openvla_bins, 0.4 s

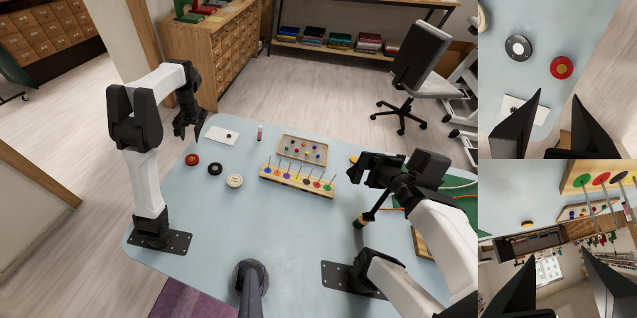R 397 48 632, -2 -37 93, -99 -8 -6, 75. L -187 -77 735, -1 63 78, -98 -16 12, 52. Camera 640, 0 -64 -77

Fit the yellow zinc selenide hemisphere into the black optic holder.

128 128 128 128 128 128 255 120 145 150 139 127 121 136
